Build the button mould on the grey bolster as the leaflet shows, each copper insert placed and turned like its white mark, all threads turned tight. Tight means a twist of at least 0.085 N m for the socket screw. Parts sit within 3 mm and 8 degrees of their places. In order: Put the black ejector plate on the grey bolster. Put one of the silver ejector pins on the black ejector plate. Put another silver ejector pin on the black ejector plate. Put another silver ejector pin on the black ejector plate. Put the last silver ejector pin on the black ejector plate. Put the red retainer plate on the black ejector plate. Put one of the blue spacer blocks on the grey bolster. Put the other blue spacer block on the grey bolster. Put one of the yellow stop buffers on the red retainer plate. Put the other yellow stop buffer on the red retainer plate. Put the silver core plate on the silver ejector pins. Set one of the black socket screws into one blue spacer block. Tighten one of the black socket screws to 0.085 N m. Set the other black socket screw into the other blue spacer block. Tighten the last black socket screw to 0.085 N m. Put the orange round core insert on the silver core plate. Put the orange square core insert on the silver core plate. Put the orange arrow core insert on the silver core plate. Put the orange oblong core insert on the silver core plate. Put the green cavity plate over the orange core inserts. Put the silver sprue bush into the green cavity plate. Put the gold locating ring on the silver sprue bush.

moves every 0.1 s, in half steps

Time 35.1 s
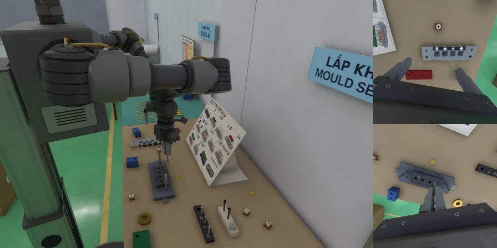C528 R474640451500600500571500430005e517545413 L455648535501600500400501498110e417539564

R427504589
R440510573
R464532547
R481558524
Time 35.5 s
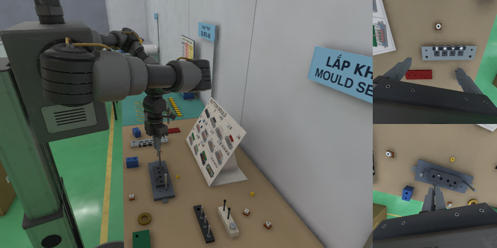C528 R463645465500600500571500430005e504549428 L454648535501600500400501498110e417539564

R494578508
R499582502
R501564498
R501540498
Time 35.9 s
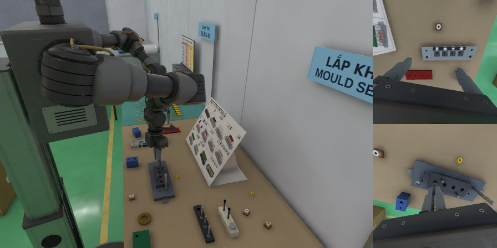C528 R462660465500600500571500430005e500560428 L455648535501600500400501498110e417539565

R500518500
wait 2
R501500498
hold
R501502498
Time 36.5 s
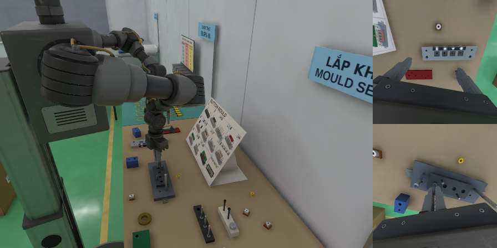C528 R463661465500600500571500430005e499562427 L455648535501600500400501498110e417539564

R499506497
R501508498
R501508498
R501508498
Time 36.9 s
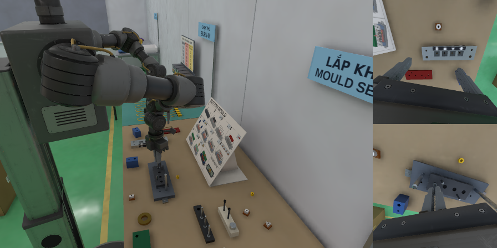C528 R463663465500600500571500430005e499563427 L455648535501600500400501498110e417539564

R500508500
R500506500
hold
hold
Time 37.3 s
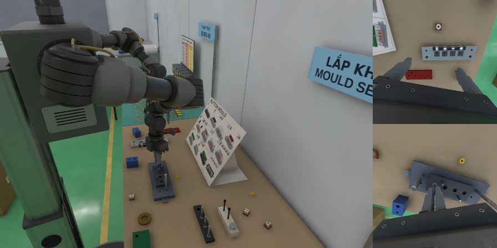C528 R463664465500600500571500430005e499564427 L455648535501600500400501498110e417539565

R500500500500500500511
hold
hold
hold
R500498500
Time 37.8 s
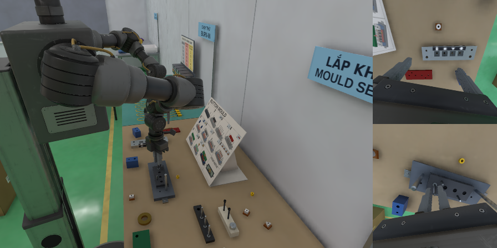C528 R463664465500600500571500430016e499564427 L455648535501600500400501498110e417539565

R500486500
R501468498
R504448493500502500500
R509440487500504500500
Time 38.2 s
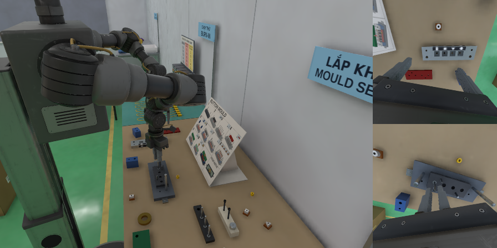C528 R463658465500600500571500429016e501560427 L455648535501600500400501498110e417539565

R523452467500508500500
R540472446500512500506
R558490419499518502500
R571498401497522501500
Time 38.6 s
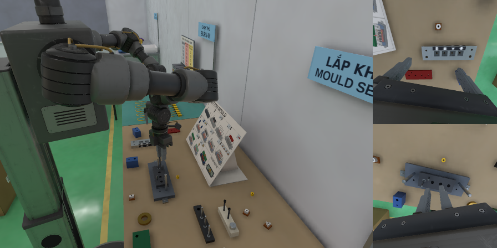C528 R470651454500600500564500424022e511555417 L454648535501600500400501498110e417539565

R578500391498524499500
R579500390500524500500
R579500389500524500500
R576500390500524500500
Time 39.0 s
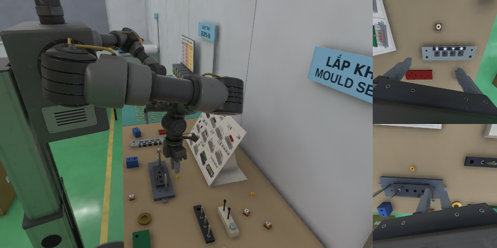C528 R487651432500600500550500414022e525554393 L455648535501600500400501498110e417539565

R579500389500524500500e537484366
R577502393499524502500e527480368
R574504396498524499500
R567510406498522499500
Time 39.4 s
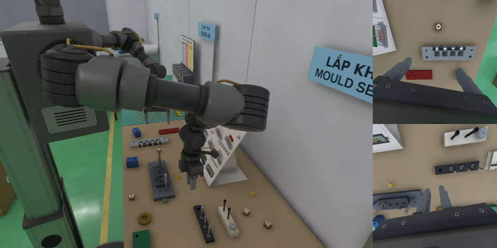C528 R503651410500600500534500406022e532551365 L455648535500600500400500498110e417539565

R551524429500516500500
R535540452500510500500
R517540475
R507532490500502500500
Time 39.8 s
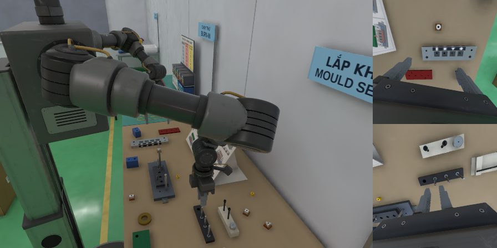C528 R511658398500600500526500404022e530554352 L455648535501600500400501498110e417539565

R503516499
hold
hold
hold
R499510502
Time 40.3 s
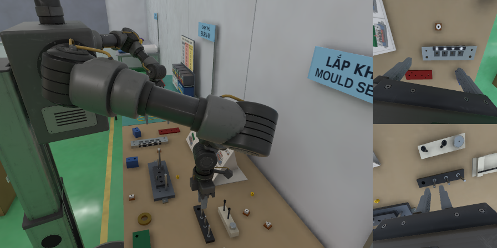C528 R512660398500600500526500403022e530555351 L455648535501600500400501498110e417539565

R499520502
R499532502
R498538499
R498534499
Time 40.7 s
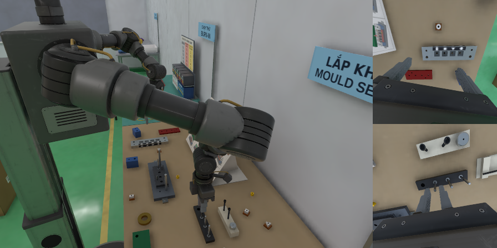C528 R511666399500600500526500403022e529560352 L455648535501600500400501498110e417539565

R500522500e496510507
R500510500
R500502500
hold
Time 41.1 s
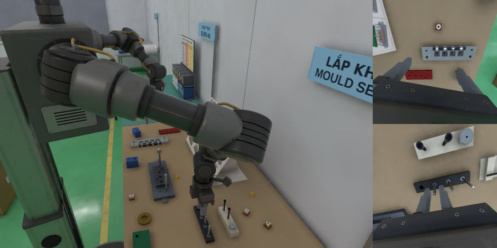C528 R511669398500600500526500403022e528561353 L455648535501600500400501498110e417539564

R500500500500500500478
hold
R500500500
hold
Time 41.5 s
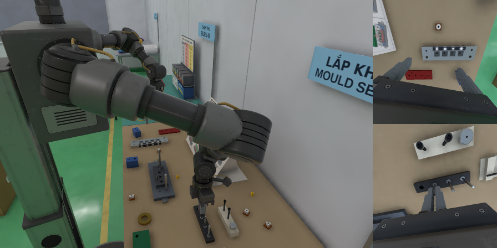C528 R511669398500600500526500403005e528561353 L455648535501600500400501498110e417539564

hold
hold
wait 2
R500484500
R500464500
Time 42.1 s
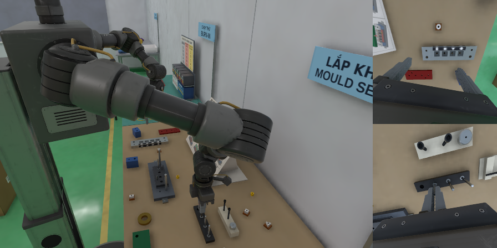C528 R511667399500600500526500403005e529560353 L455648535501600500400501498110e417539564

R500434500
R496410503
R488402514e517434511
R477408529e516436535
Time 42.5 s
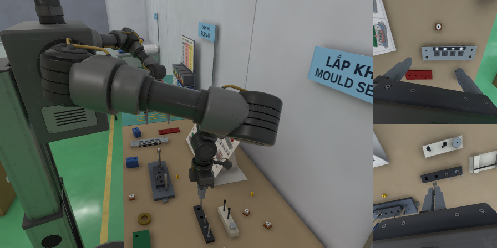C528 R510649400500600500526500403005e531549352 L455648535500600500400500498110e417539564

R460428549
R446452569
R433476587
R423490598
